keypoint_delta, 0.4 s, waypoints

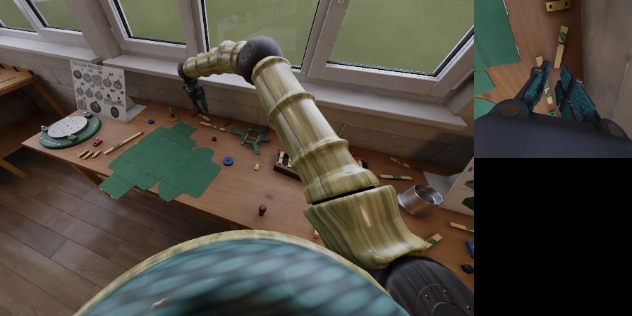R -202 560 857, 14 98 13, 76 -19 62, 22. Base. Head -15 49. Camera 1394, 0 76 65, 100 0 0

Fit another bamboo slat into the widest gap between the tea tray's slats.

R472545540513499505504494513 B500500500
